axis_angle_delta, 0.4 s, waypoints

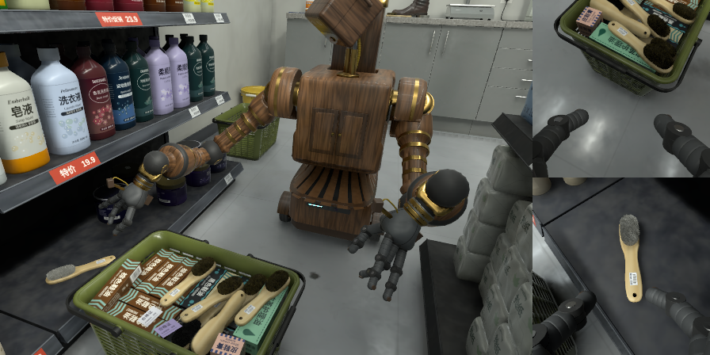R 631 -588 264, 53 -38 -76, -57 -82 1, 47, tips 0 -34 145, 23 100 132, 0 31 146, -23 96 135. L 687 146 395, 25 -60 -76, -92 -38 0, 63, tips 0 41 145, 23 -102 130, 0 -40 146, -23 -102 129. Camera 1326 135 880, -85 -28 -44, -33 94 3

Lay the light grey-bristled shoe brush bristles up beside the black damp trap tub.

right position: -0.3 0.3 0.4; rotation: 0.96 -0.29 -0.01 0.7; gripper: 4.8; thumb: 0.0 0.0 0.0; index: 0.0 0.3 -0.3; middle: 0.0 0.0 0.0; ring: 0.0 0.4 -0.4
left gripper: 6.4; thumb: 0.0 0.0 0.0; index: 0.0 0.0 0.0; middle: 0.0 0.0 0.0; ring: 0.0 0.0 0.0
